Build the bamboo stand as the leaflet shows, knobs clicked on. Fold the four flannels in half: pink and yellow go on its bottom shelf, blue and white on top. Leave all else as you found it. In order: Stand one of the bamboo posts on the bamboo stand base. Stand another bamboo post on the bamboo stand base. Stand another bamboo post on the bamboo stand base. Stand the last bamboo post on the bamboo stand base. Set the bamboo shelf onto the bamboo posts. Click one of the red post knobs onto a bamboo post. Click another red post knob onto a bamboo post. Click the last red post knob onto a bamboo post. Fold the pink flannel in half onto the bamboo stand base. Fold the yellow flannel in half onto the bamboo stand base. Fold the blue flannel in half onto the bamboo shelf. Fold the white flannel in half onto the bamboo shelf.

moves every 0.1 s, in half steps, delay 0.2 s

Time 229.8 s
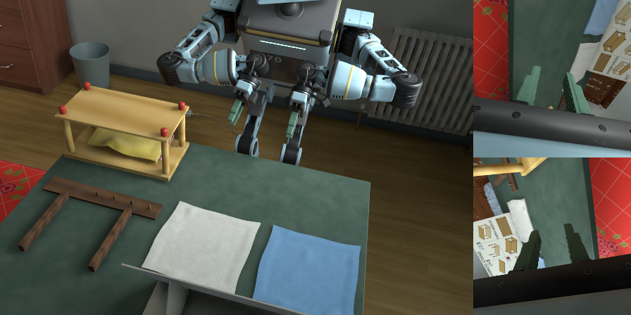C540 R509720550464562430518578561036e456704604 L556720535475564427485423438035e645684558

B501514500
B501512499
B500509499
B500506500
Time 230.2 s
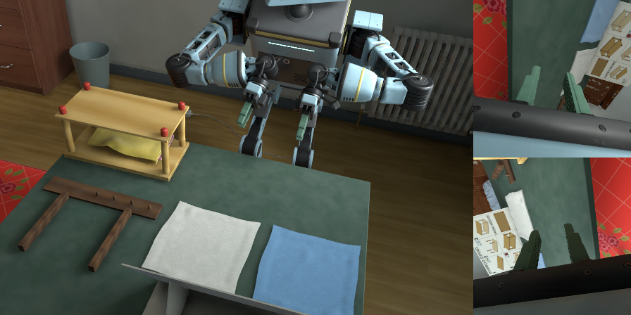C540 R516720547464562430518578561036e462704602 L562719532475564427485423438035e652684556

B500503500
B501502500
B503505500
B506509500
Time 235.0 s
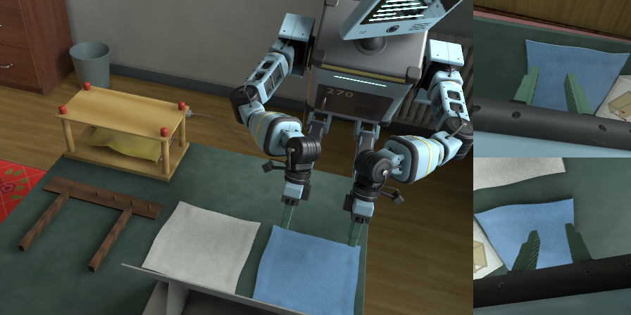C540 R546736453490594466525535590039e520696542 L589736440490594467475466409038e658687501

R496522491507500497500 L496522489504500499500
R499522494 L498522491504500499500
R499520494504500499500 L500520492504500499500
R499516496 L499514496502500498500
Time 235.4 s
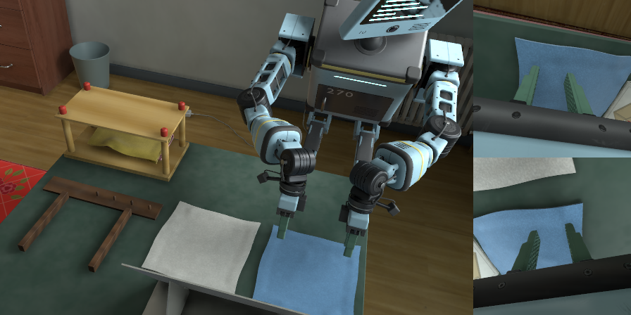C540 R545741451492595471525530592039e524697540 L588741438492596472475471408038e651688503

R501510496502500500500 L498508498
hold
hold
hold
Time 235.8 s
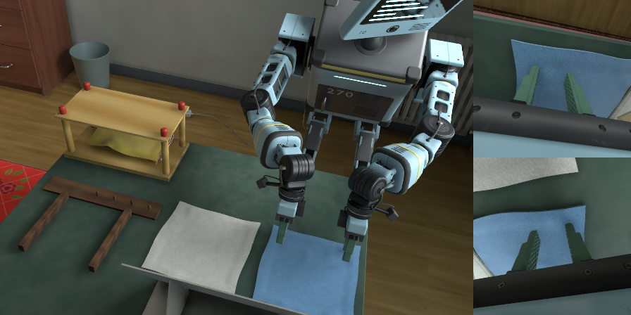C540 R545743450493596472525529592039e526697539 L588743437492596473475472407038e648689504

hold
R500502500 L500502498
L500504498
R498504500
R498504498 L500502500
L500504498500500500503
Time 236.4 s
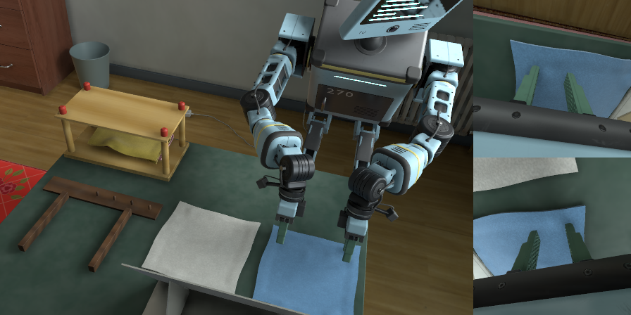C540 R545743450492596472525529592039e526697539 L588744437492596473475472407038e648689504

R500504500 L500506500500500500503
R503504507500500500500 L500504508
R503504515 L503506517
R506506522500500500503 L506508522502500500500
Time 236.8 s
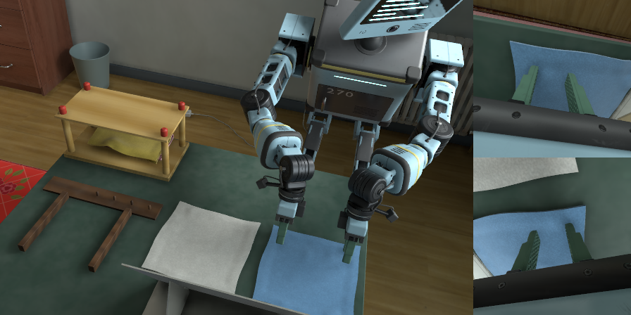C540 R545743450493596472525529592038e526698539 L588744437492596473475472407040e649690504

R507508526500500500503 L506508528
R506510528 L508510530
R508512530 L508512532
R509512535 L509512535
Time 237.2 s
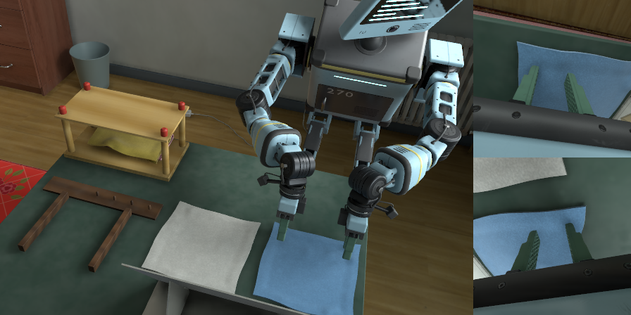C540 R546744454493596471526530592039e521700542 L589744441492596473475471408039e656691502

R509514537 L510514539
R508516539 L510516539
R510516541 L510518541
R511518543 L511518545505500497503
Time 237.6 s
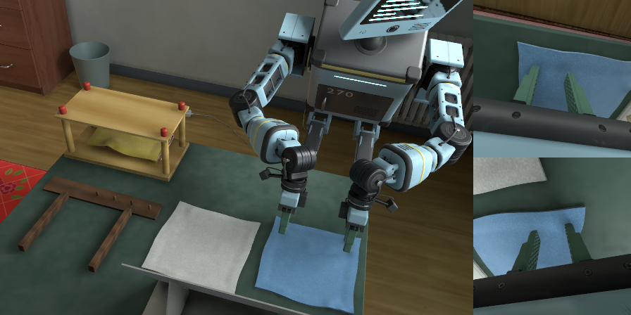C540 R547744460493595471526530592038e516702545 L590744447492596472475470408038e662692500

R511518543 L513520546505500497503
R511520543506500499503 L513520546
R511520543 L513520548
R513520546 L513520548
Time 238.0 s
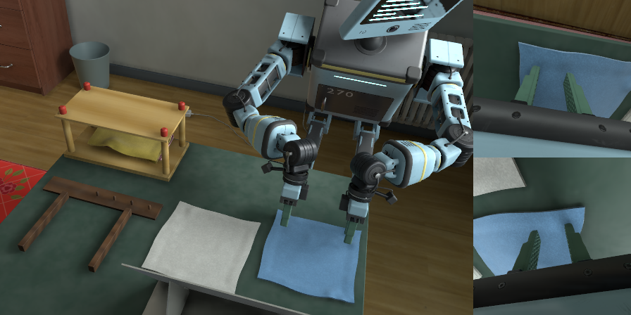C540 R549744468493595470526531592037e511704549 L592744454492595471475470408036e668693500

R513522546 L513522548
R511522545 L511522545
R511522543 L511522545
R511522543 L511522545
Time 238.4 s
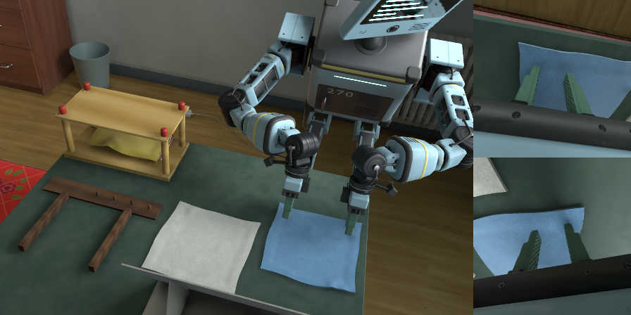C540 R551744475493595470526530592036e508706552 L594744462492595471475470408036e673694499

R512522541 L511522543
R510522539 L512522541
R508520539 L510520539
R509520537 L509520537
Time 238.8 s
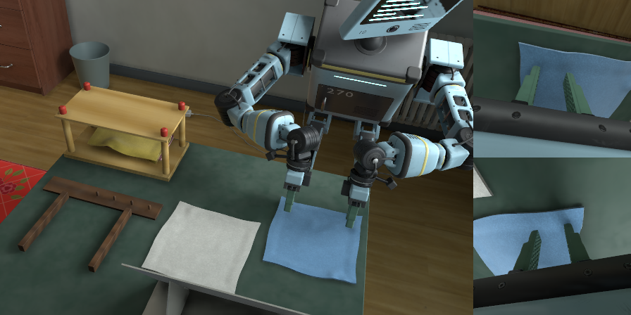C540 R553744481493595470526530592036e506708554 L596744468492595471476470408036e676695499

R510520533 L509520535
R507520524 L507520526
hold
hold
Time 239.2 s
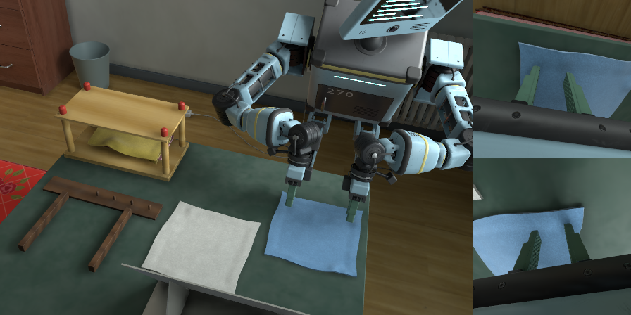C540 R554744486493595471526530592036e504708556 L597744473492595471475470408036e677695499

R502516511 L502516511
R502510509 L502510509
R501502504 L501502504
R498494498504498501506 L498492498506502499506
R493490484508498500500 L497490483510500500500
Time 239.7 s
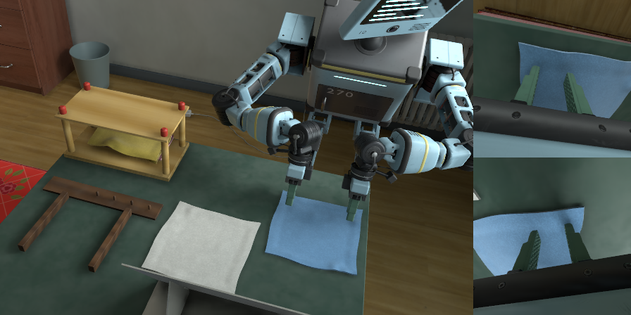C540 R554744487493596472526529592038e504708555 L597744474492596472475471408038e677695499

R487492473513500497507 L498492471515500499508
R483498466517500495500 L498498461519502498500
R479502463519500496503 L497500456521502498503
R481504461520500494500 L495504456521500498500
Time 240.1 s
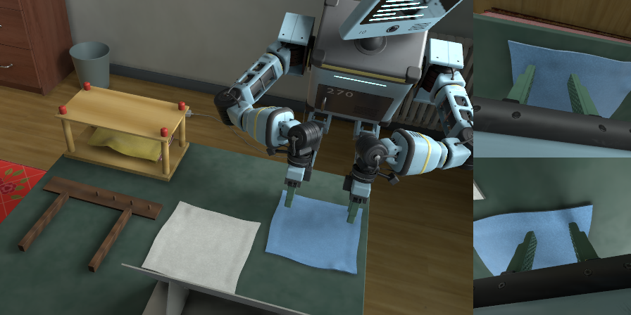C540 R552742483494598479526522594049e508706552 L597742469493598481474480406049e674694499

R484504460520500494500 L493506458519500498500
R485508462517500495500 L490506459517500497500
R489510465513500497500 L492508461513500497500
R491508474509500498500 L492508470509500498500
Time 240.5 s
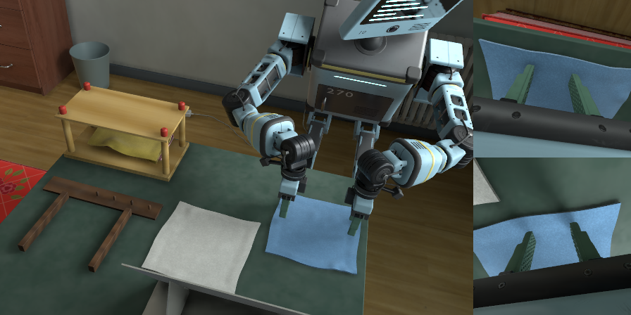C540 R548743473498600496526504596052e516702545 L595743459494600498473497404052e664693500

R495504483506500499500 L494506480506500499500
R498502491 L498502491502500498500
hold
hold
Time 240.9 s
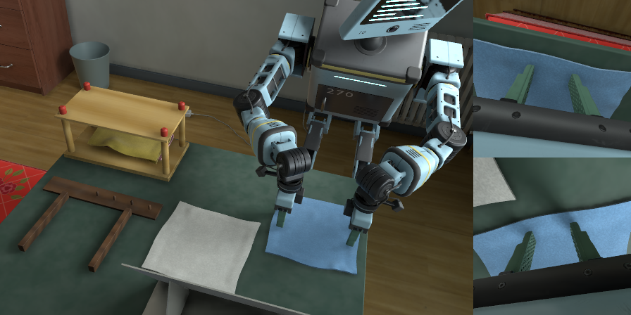C540 R547744469500600502526499597052e522699541 L594745455495600504473503404052e655692502

R500502500
hold
hold
hold
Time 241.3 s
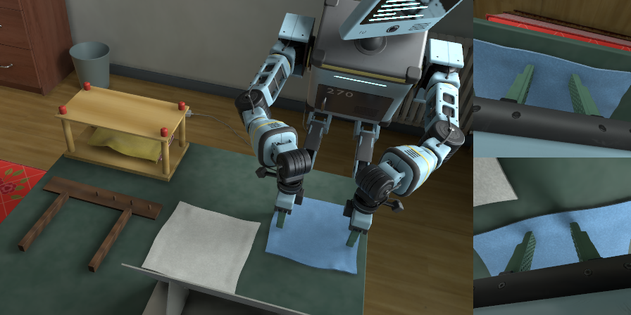C540 R547745469499600501526499597052e522699541 L594745455496600504473503404052e655692502

R502502500
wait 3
R498500500 L500502500
R498502498498500500500 L502504502498500502500
R498502498 L503504505
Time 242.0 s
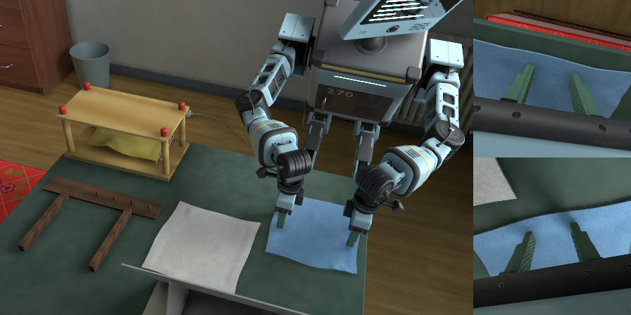C540 R547745469499600501526499597052e522700541 L594745455496600504473502404052e655692502

R498502498498502500500 L503502505498498502500
L500502502
hold
hold
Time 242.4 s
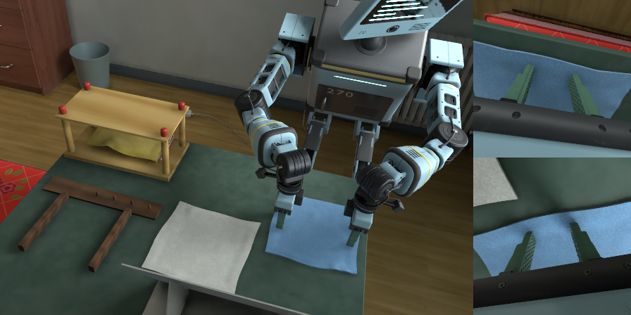C540 R546745468500600500527500596052e522700541 L595745455495600502474500403052e658693502

hold
R500502500 L500502500
R500504500 L500504500
R498508500 L500506500
R498508500 L500508500
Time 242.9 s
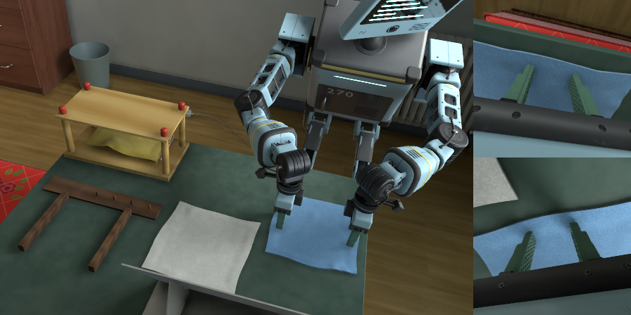C540 R546745468500600500527500596052e522700541 L595746455495600502474500403052e658693502

R498508500500500500490 L500508500500500500490
R498508500500500500490 L500506500500500500490
R500508500500500500493 L500508500500500500490
hold
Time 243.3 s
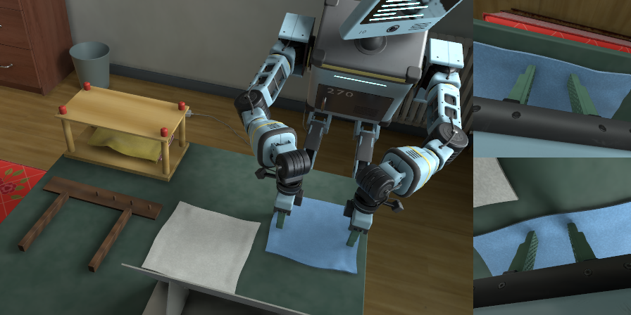C540 R546746468500600499527501596043e522700541 L595746455495600502474500403043e658693502

hold
hold
R498508500502500500490 L498508498500500500490
R498508500502500500490 L498508498500500500490
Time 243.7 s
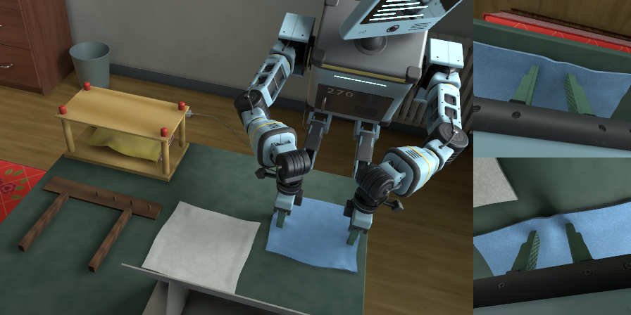C540 R546746468500600499527501596033e522700541 L595746456495600502474500403033e658693502

R500508500500500500494 L500508498500500500494
hold
hold
hold
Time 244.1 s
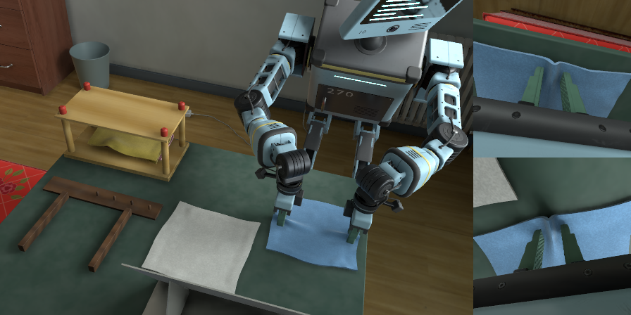C540 R546746468500600499527501596026e522700542 L595746455495600502474500403026e658693502

R498508500502500498490 L500508500500500500490
R500508500502500498490 L500508500500500500490
R500508500500500500494 L500508498500500500495
hold
hold
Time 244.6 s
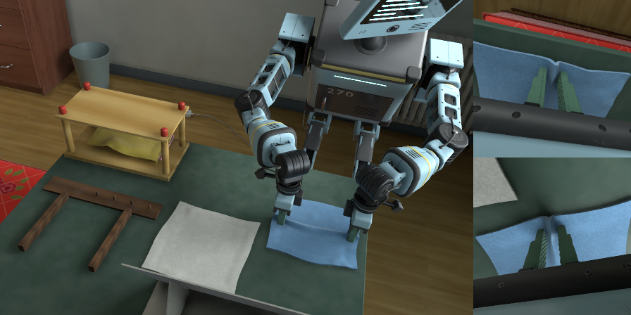C540 R546746468500600499527501596013e522700541 L595746456494600501474500403014e658694502

hold
R498508500502500500493 L500508498500500500493
R498510500502500500493 L500508498500500500493
hold
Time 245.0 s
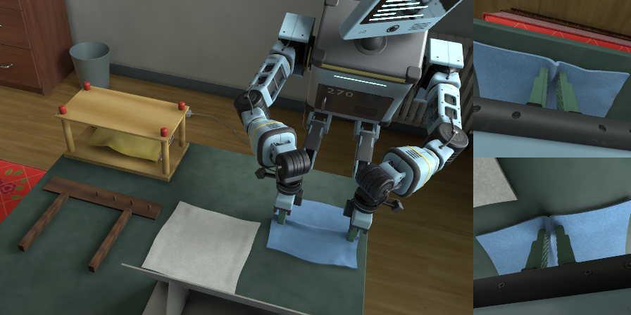C540 R546746468500600499527500596007e522700541 L595746456494600501474500403007e658694502

R500508500500500500500
hold
hold
hold
hold
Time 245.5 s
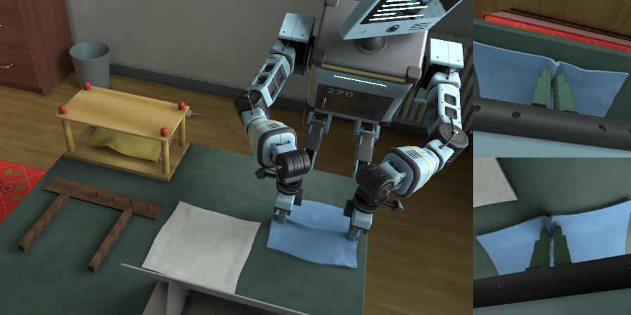C540 R546746468500600499527501596007e522700541 L595746456494600501474500403007e658694502

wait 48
R498506500 L500506498
R498502500 L500500498
R500492500 L500492498
R500482500 L500482500
R500472500498500500490 L500470500498500500500
R500464500 L500464500
R500456498496500501500 L500458498494500501500
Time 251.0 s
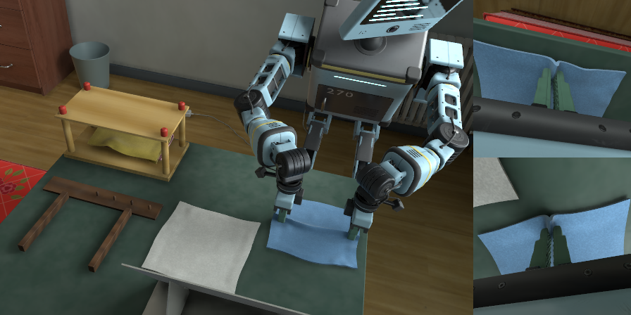C540 R546742468500600499527501596006e521699541 L595742455495600501474500403006e659692501

R500452498491500502500 L502454498491500502500
R500450500489500504500 L502448500489500504500
R500446498487500505500 L500446500487500503500
R502444498487500505500 L500446500487500503490
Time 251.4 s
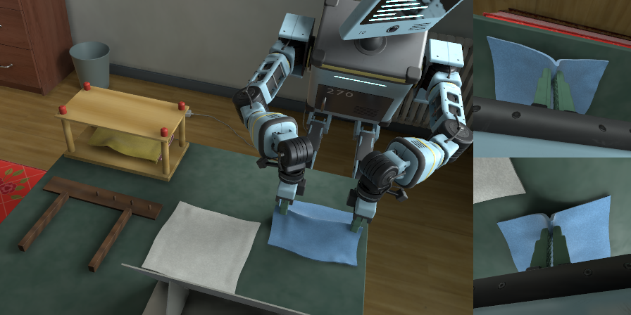C540 R546733468499600494527506596005e519695542 L595734455493600496474495404006e662688500

R502444498487500503500 L502446498487500503500
R503442496485500503500 L505442497487500505500e520468494
R505438497483500505500 L503436496485500505500
R507430497480500506500e489468502 L507430495481500504500
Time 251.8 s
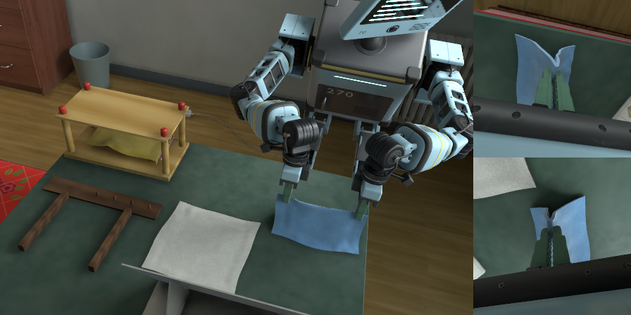C540 R547721468496599484526516595005e516691543 L595721455491599486474484405004e666682499

R509422494478500506500e491462502 L507424495478500506500
R512418492478500506500 L510416492476500507500
R512414492476500507500 L510414490476500507500
R512412492474500509500 L512410490476500507500
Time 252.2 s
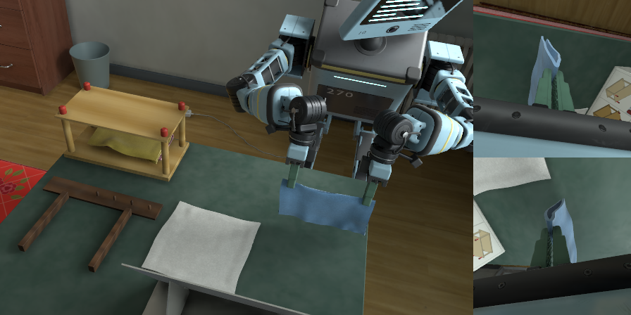C540 R549705467492595470526531591005e515684543 L597705454487595472475469408004e672675499

R512412492474500509500 L512410492474500507500
R514412493476498507500 L512410492474500507500e521458506
R514412493476498507500 L512412490476500507500e523456509
R512420492476500505500 L510420492478500506500e515466507
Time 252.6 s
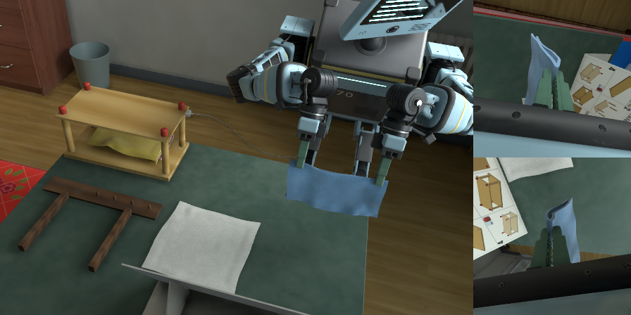C540 R551686466487587452523549584005e515675543 L599686452482587454477451416004e677666500

R509434494481500504500 L508434493481500504500e511476506
R505452495485500505500 L505452495485500505500e509482504
R504476499491500504500 L505472497491500502500e507490504
R502484498 L500484498496500501500
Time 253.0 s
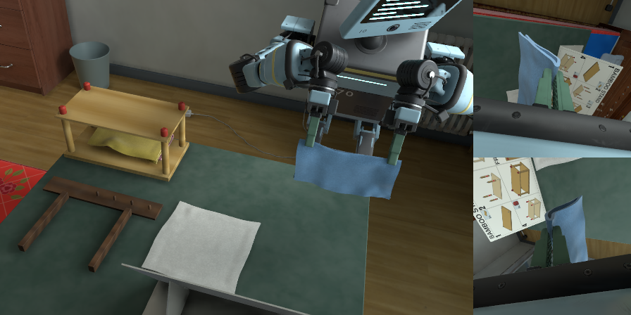C540 R554670464484578440521562575005e517669543 L601669451479578441480438424004e679660502

hold
hold
hold
hold
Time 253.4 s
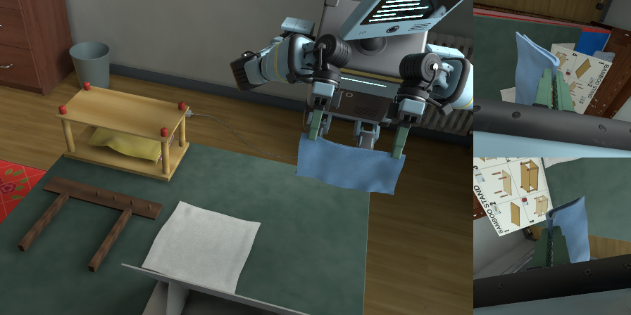C540 R554667464483576437520565574005e517668543 L602667450479576439480436426004e679659502

hold
B500499500
B499497500
L500500500 B499495500
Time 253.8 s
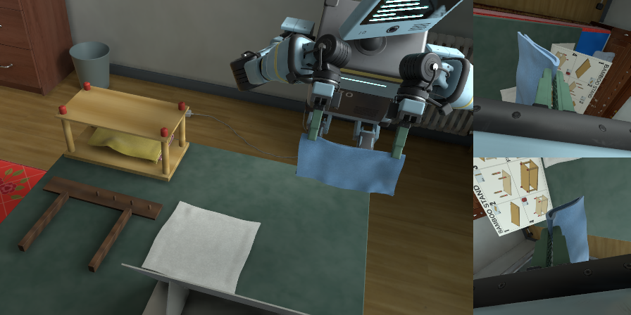C540 R554667464483576438520565574005e517668543 L602667450479577439480436426004e679659502

B499492500
B499490500
B499489500
B498487500
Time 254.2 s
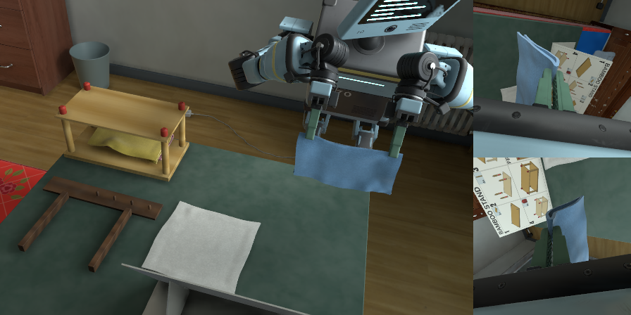C540 R552667465483576438520565574005e514668545 L600667451479577439480436426004e676659503

B498485500
B498483500
B497481500
B497479500
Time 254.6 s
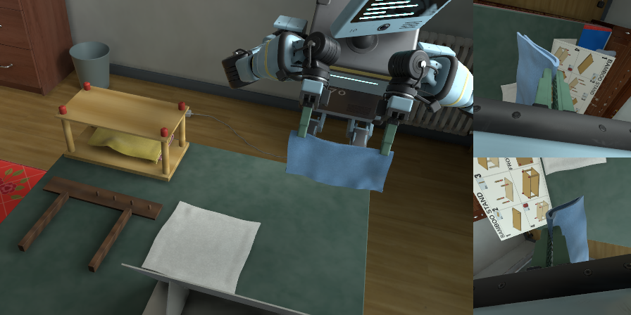C540 R546667468483576438520565574005e508668547 L594667454479577439480436426004e671659506

B497477500
B497475500
B496473500
B496472500
